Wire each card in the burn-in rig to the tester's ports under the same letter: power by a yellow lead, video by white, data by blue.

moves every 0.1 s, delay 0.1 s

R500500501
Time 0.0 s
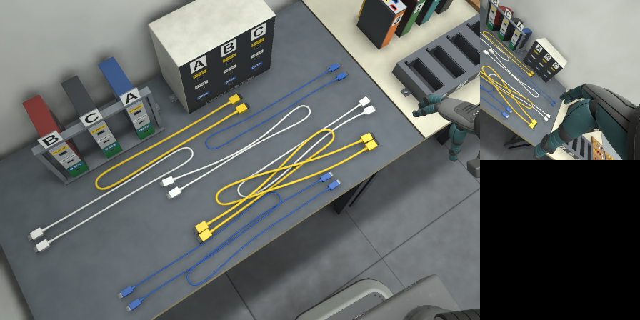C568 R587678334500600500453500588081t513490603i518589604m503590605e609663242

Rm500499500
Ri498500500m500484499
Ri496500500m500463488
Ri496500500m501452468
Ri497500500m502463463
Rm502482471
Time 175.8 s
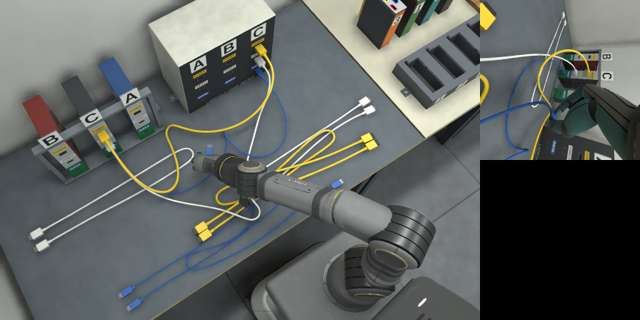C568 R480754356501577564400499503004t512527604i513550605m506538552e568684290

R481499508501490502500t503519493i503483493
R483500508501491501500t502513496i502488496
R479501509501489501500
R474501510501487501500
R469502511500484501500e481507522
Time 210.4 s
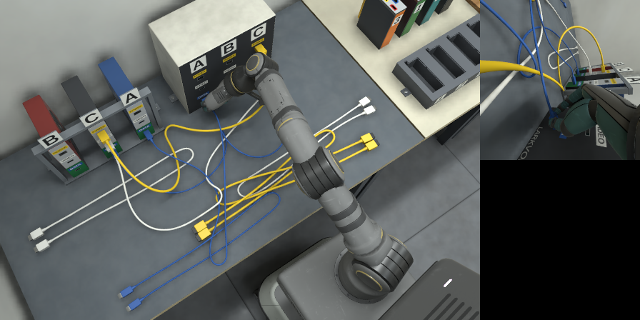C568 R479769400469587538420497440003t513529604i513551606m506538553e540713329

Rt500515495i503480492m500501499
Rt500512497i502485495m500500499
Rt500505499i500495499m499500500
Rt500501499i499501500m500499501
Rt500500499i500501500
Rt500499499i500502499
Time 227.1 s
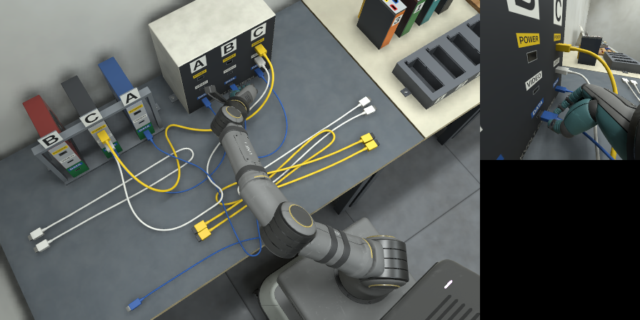C568 R498769411466576556586500551005t513527604i514550605m505538552e524715300

Rt504521492i503480491
Rt505523490i504477489
Rt505526489i502474487
Rt505527488i503473486
hold
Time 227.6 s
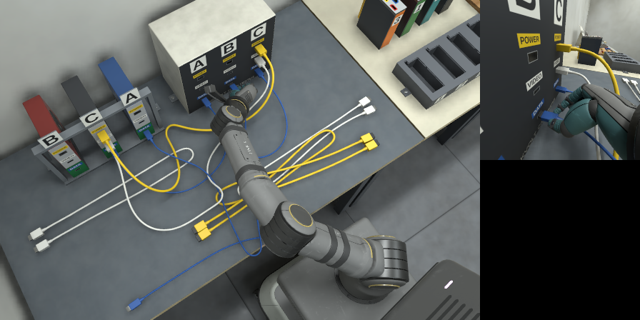C568 R498769411466576556586500551004t513528604i513550605m505538552e524715301

Rt506529485i506471484
R499501503t506531483i506470482
R497502504t506532483i507469482
R496502505
R494502506
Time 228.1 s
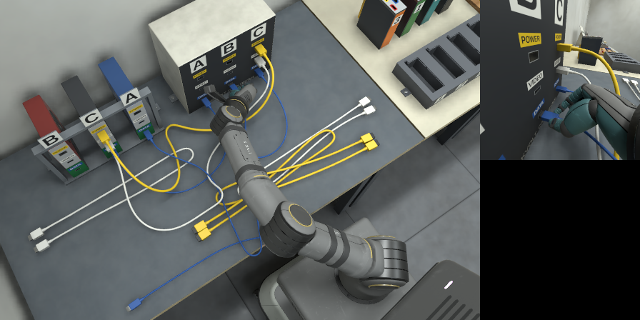C568 R498769411466576556586500551003t513528604i513550605m505538552e524715301

R494501506
R494500506
hold
hold
R496503505
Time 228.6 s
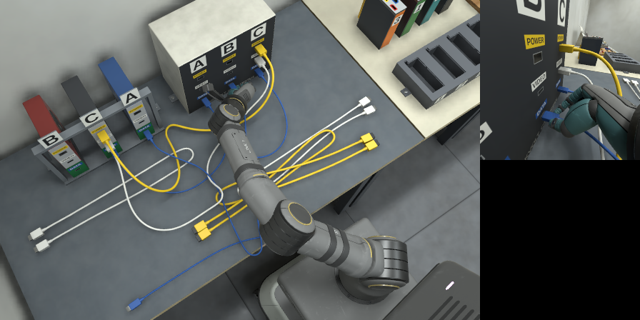C568 R497769412467576556586500551003t512529603i513550605m505538552e523716302

R497504505
R497505505
R497505505
hold
R497502504
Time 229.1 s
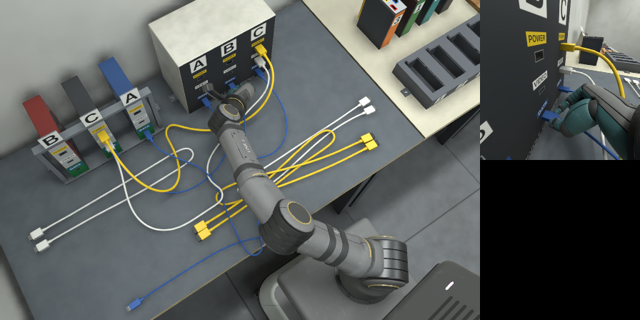C568 R497769412466575556586500551003t512529603i513550605m505538552e523717302

R496501504
R496499504
Rt508531484
R496501504
R497503504
R497505505
hold
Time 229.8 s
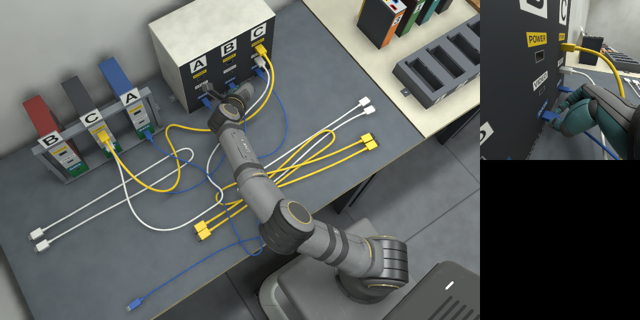C568 R497769412467576556586500551003t512529603i513550605m505538552e523717303

hold
R496502504
R496500504
hold
R498500503
R500500501
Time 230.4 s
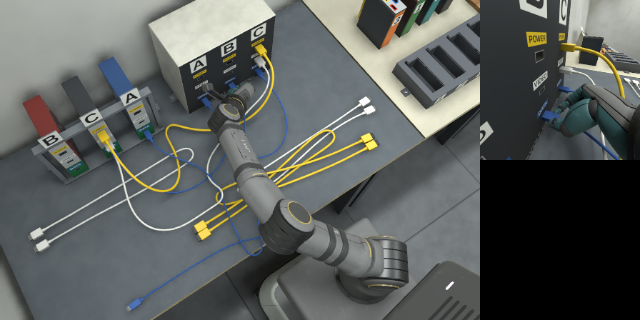C568 R497769412467576556586500551003t512529604i513550605m505538552e523717303

R502500500
R502500500
hold
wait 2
Rt505525489i505476488
Rt502509497i502491497
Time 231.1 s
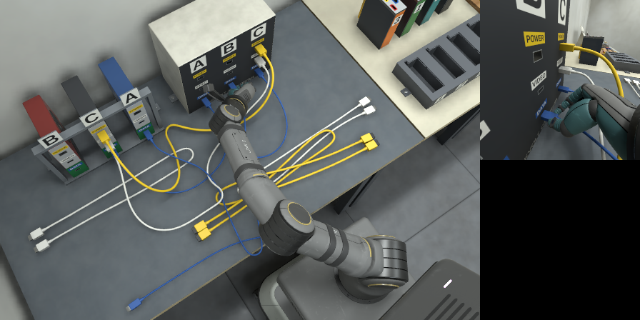C568 R497769412466575556586500552004t514528604i513550605m505538552e523716302

Rt500499500i500501500
Rt500499500i500501500
Rt500499500i499502500
Rt501498500i500502500
Rt501495500i500505500m500500501
Rt500495500m500497503
Rm500499505
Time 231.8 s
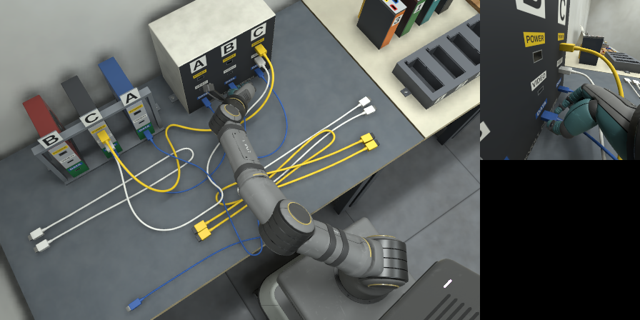C568 R497769412466575556586500551009t514524604i513554605m505538552e523716302

Rt499499500m500500505
Rm500500505
R501499500m500500504
R502498499m500500504
R503494496m500500502
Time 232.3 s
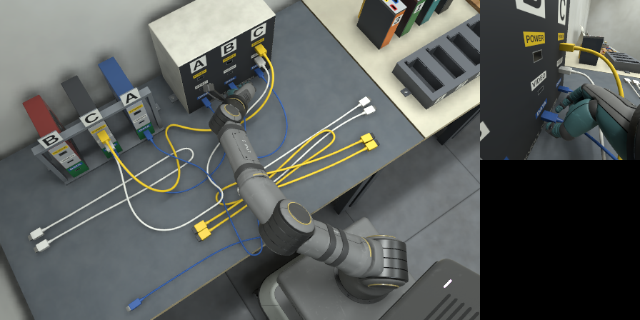C568 R497769412466575556586500551014t513521604i513557606m505536559e523716302

R506489493m500500502
R509481487
R511472482500499500500
R510462478500497500500
R508454478500495500500
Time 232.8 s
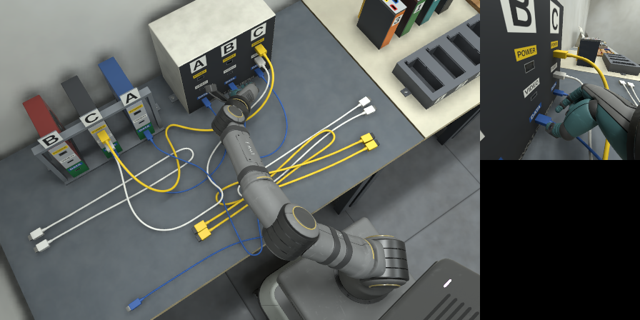C568 R499764409466575556586500552013t513521604i513557606m505536562e526712298

R503446479500492500500
R499441481499488500500e537464486
R495441480499485500500e541465488
R492446477500483500500e543467489
R488457469500482500500e541473485
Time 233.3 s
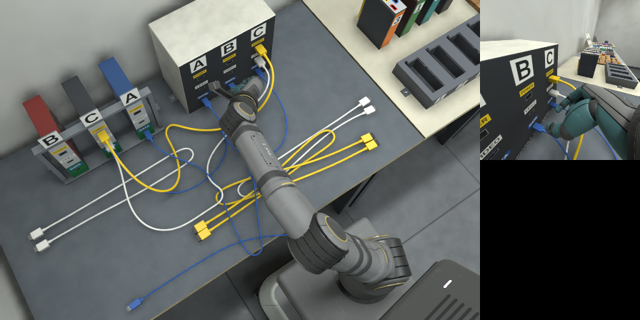C568 R500743400459576551579501562013t513521604i513557606m505536562e538698290

R484470461500482500500e541477482
R480484451500481500500
R477493444500481500500
R475498440500481499500
R474500438499481499500
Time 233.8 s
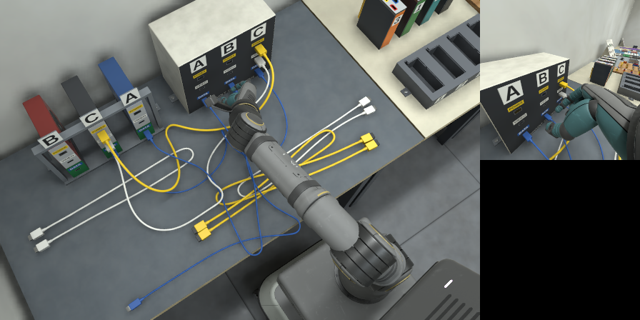C568 R493731383448575540561500579013t513521604i513557606m505536562e554689283

R473501437499481499500
R473501437499481500500
R473500436500481500500
R473499437500480500500
R473499437500480500500
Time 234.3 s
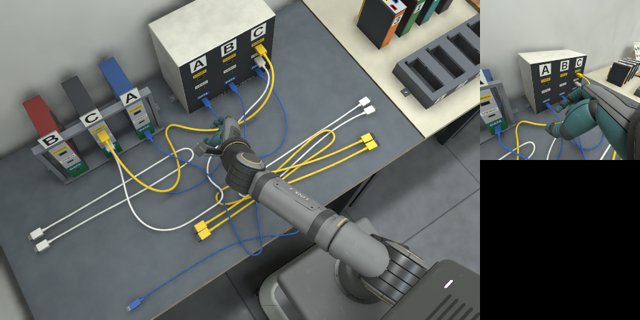C568 R483731358440576525538500592013t513521604i513557606m505536562e565687274

R473499437499480500500e518501488
R473500438499481500500e516501492
R473500438499481500500e514500496
R473500438500481500500e511500497
R473500437500480500500
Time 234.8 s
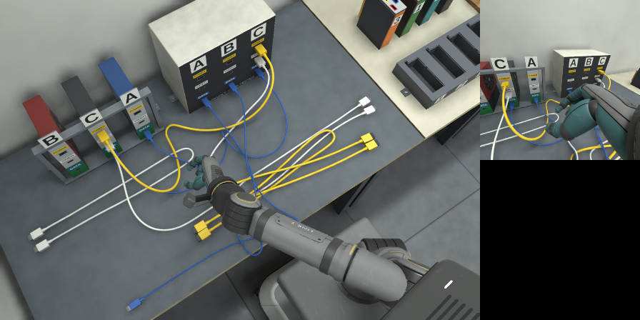C568 R472731332436576508513500599013t513521604i513557606m505536562e571688268

R473499437500480500500
R473500438500480500500
R473500439500481500500
R474502441499481500500e495498507
R476508445499481500500e492498508
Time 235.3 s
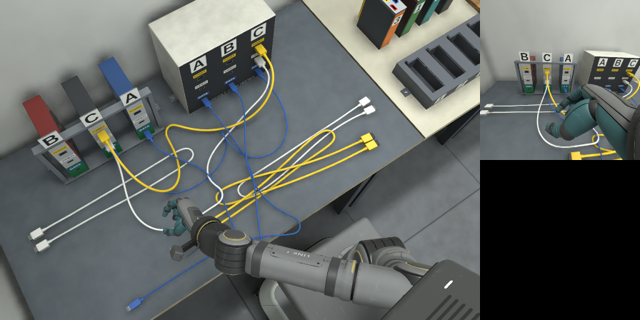C568 R461731306436576491486499599013t513521604i513557606m505536562e573688268

R479516452499481500500e490498508
R482530462500481500500e488500504
R486543471500482500500
R489554478500482500500
R491560482500482500500
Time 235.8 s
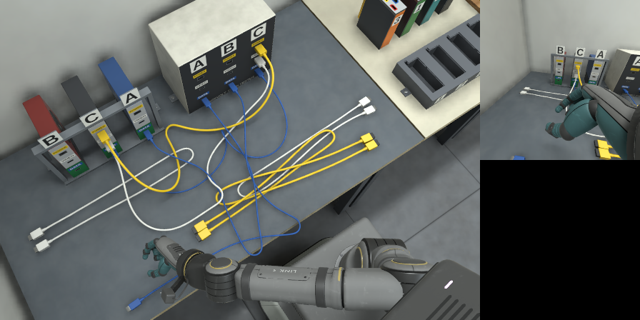C568 R452739286441576475461500592013t513521604i513557606m505536562e569688269

R493558486500484500500
R495552488499486500500
R497539492499491500500
R498526495499494500500
R499514498
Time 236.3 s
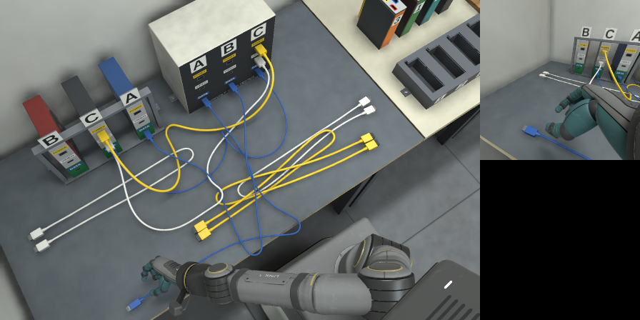C568 R449761279447576463443500582013t513521604i513557606m505536562e560691268

hold
hold
hold
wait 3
R500498502
hold
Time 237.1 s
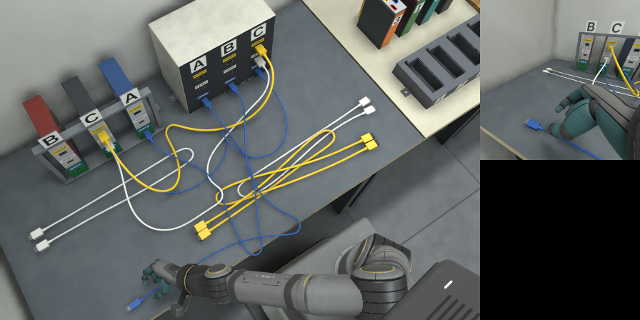C568 R449765278448576462441500581013t513521604i513557606m505536562e558691267

hold
hold
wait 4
Re500498505
hold
Re500497509
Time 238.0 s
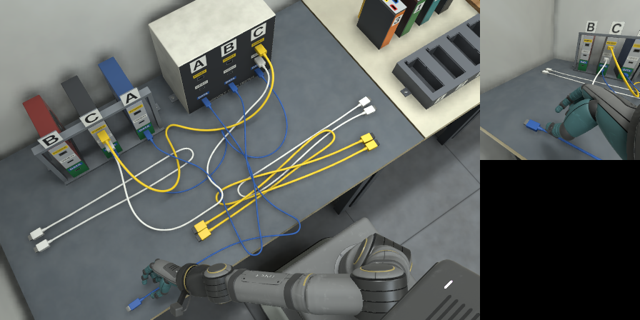C568 R449764279448576462441500581013t513521604i513557606m505536562e558691268

hold
Re499497511
hold
R501499501e499495517
R501500501e498495519
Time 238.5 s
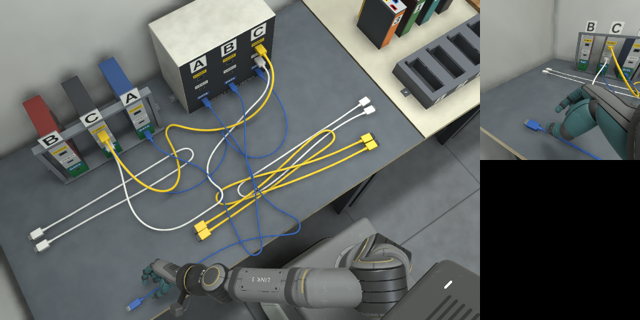C568 R449764279448576462441500581013t513521604i513557606m505536562e558690271

Re498495523
R501499501500500500500e498496522
Re498497521
Re498497520
Re497498519
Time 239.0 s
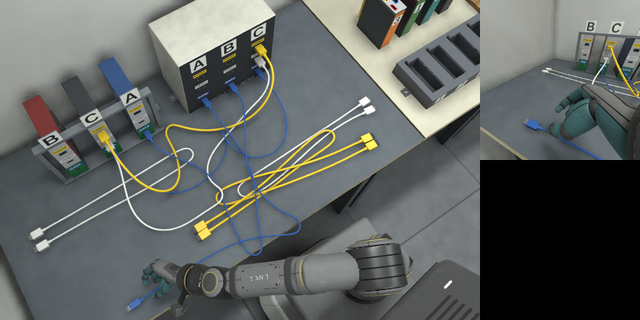C568 R449765279448577462441500581013t513521604i513557606m505536562e557689279

Re497498518
R500499501e497499517
Re497500517
Re498500517
Re498501517
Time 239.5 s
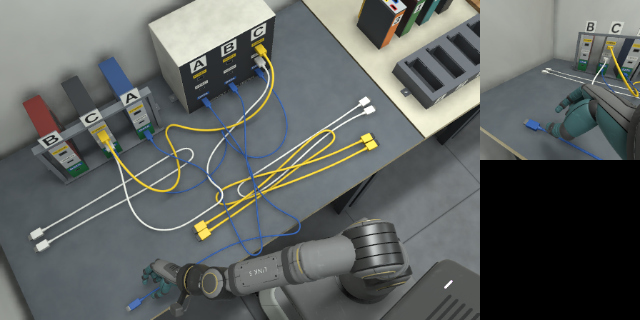C568 R449764279448577462441500581013t513521604i513557606m505536562e556688286

R500501500e496502516
R496507497
R492514494
R487523491500501500500
R484528489
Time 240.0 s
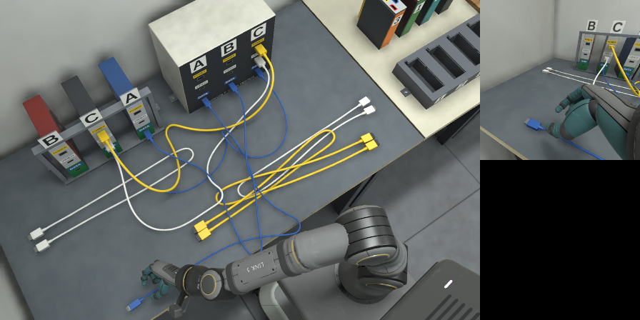C568 R448766278448577462441500581013t513521604i513557606m505536562e553689292

R483528488
R485524489
R489518492
R493511496
R497505498
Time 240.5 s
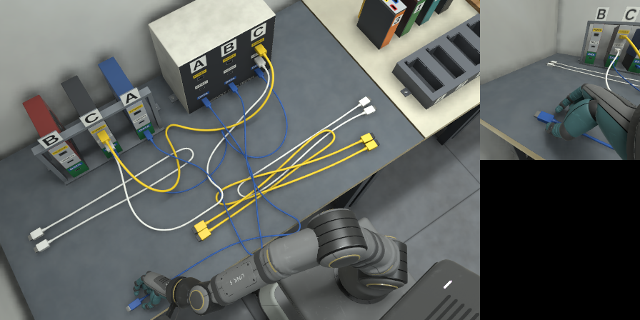C568 R442776273448577463442500581013t513521604i513557606m505536562e542695292

hold
hold
Rt500503501i500496500
R500500501t500504501i500494500
hold
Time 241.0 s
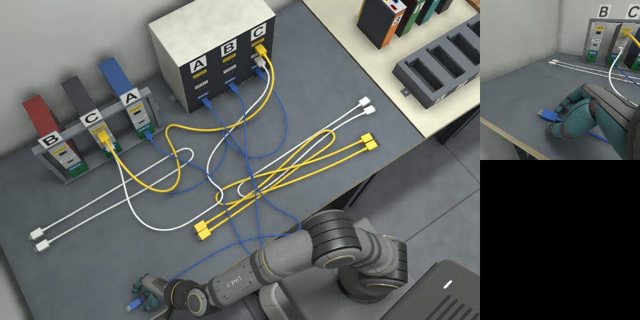C568 R441778273448577463442500581012t513522605i513556606m505536562e541696291

Rt499506500i500494500
Rt499507500i500494500
Rt499507499i501494500
Rt500509497i502491497
Rt501520492i504481491m500500498
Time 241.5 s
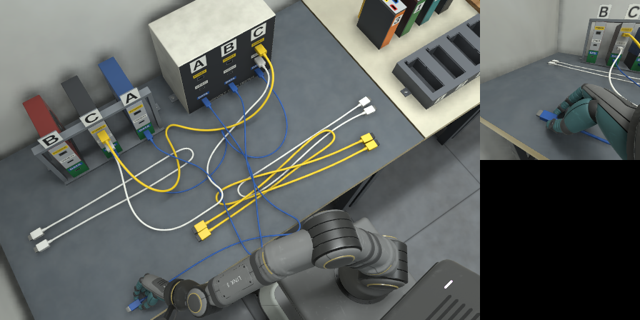C568 R441778273448577463442500581005t514526606i513550607m505536562e541696291

Rt502529486i505472484m500500497
Rt503530485
Rt504530486i499473485m500500497
Rm500500497
hold
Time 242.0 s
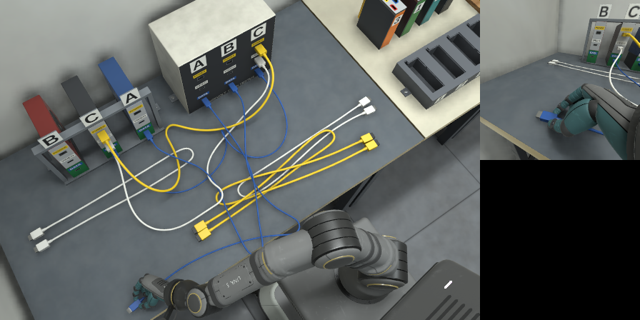C568 R441778273448577463442500581003t513527604i514549605m505536559e541696291

Rm500500497
hold
hold
R501497501m500500498
R501492501
R503481502t504527488i505475487m500501498
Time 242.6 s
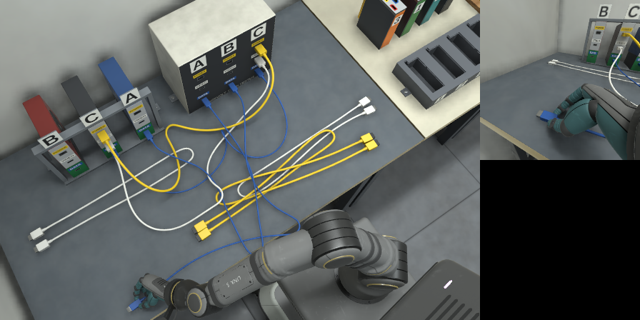C568 R441778273448577463442500581003t513527604i513549605m506537555e541696291

R505469504t503519493i503482492m500501498
R509455506t503515495i502487495
R512445509i501486495
R516439511
R520439513t503514496
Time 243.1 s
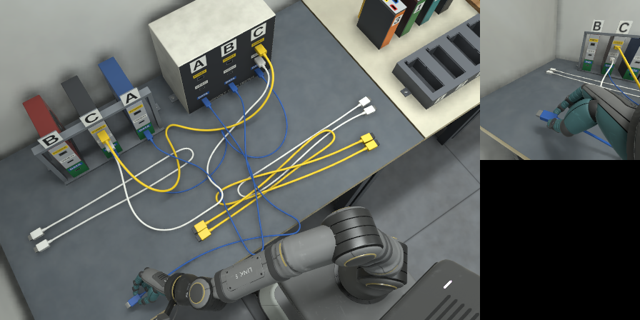C568 R443763275448577463442500581004t514527604i513550606m506538552e549691292

R528448519
R536459524
R545472530
R552482534t500517494i503482493
R552489535t500520492i504480491
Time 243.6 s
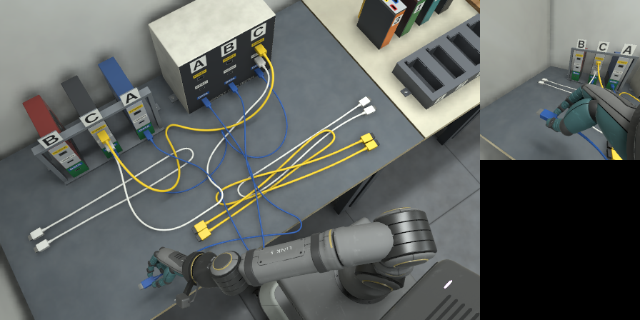C568 R456745283448577463442500581004t516527605i513550606m506538552e569685290

R548493532t501523491i505477489
R537495525t501525489i505475487
R527497518t502528487i506473485
Rt502529486i506472484
R507500505t500522491i504478490
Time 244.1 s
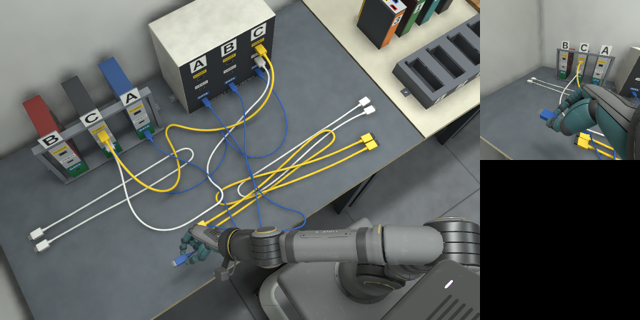C568 R472743293447576463442500581004t516527605i513549605m506538552e588685286

R502500502t499514495i503485494
Rt499513496
hold
Ri501485494
Rt502515495i501486495
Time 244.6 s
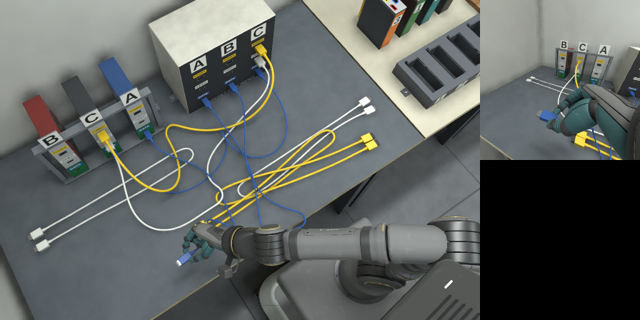C568 R473743294448577463442500581005t513526605i515549605m506538552e590685286

B500501500
B500507500
B500518500
B499532500
B499543500
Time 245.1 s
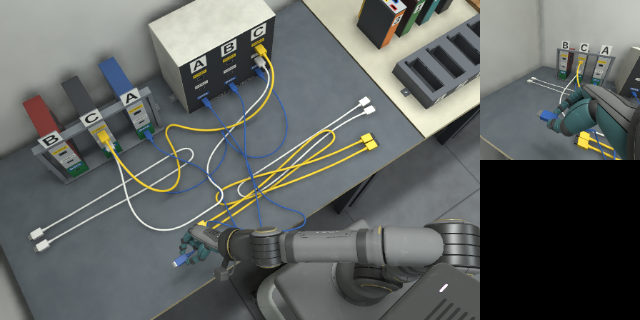C568 R470743292448577463442500581005t514527605i513550606m506538552e587685285

B499553501
B500560501
B499566500
B499570500
B499571500
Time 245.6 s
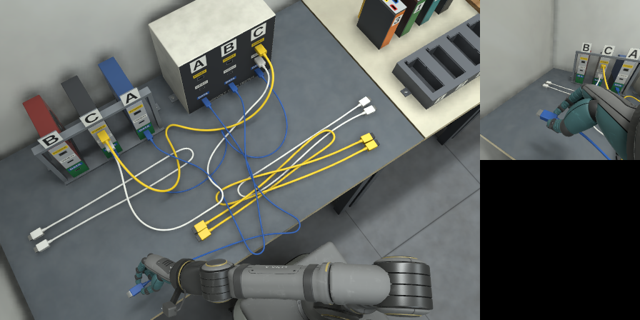C568 R446743276448577463442500581005t514527605i513550606m506538552e565685270

B499570501
B499566501
B499561501
B499553500
B499544500
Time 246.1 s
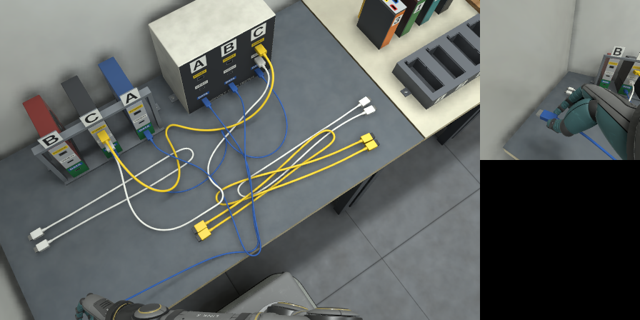C568 R418743256448577463441500581005t514527605i513550606m506538552e537685251

B500533500
B500521500
hold
hold
hold
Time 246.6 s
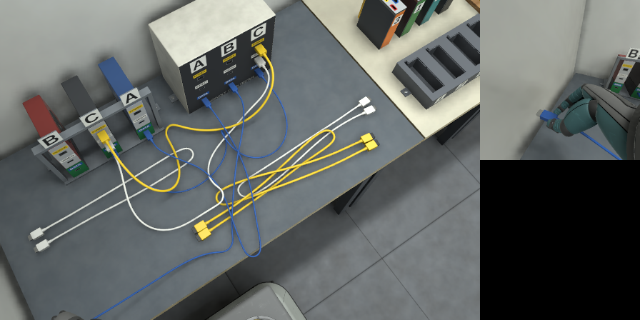C568 R408743250448577463441500581005t514527605i513550606m506538552e525685242

hold
hold
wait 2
R500500506
R500500512500502500500
R500500523500505500500
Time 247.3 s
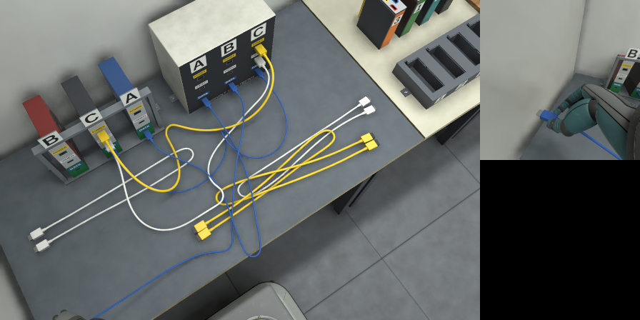C568 R408743250448577463441500581005t514527605i513550606m506538552e525685242

R500499532500509500500
R500499541500514500500
R499499546500518500500
R499500549499522500500
R499500550499523501500
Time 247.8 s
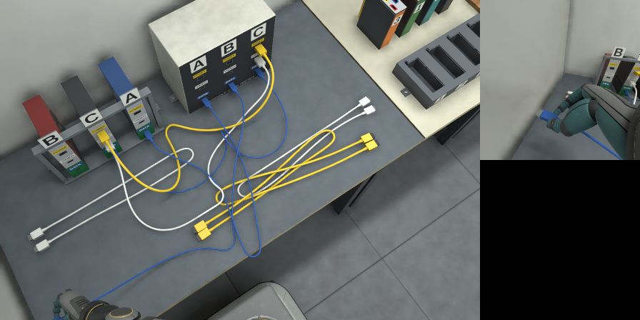C568 R408743262444577470452500588005t514527605i513550606m506538552e522685241

R500500550500524501500
R500499550500524501500
R499499550500525500500
R499499550500525500500
R499500550500525501500
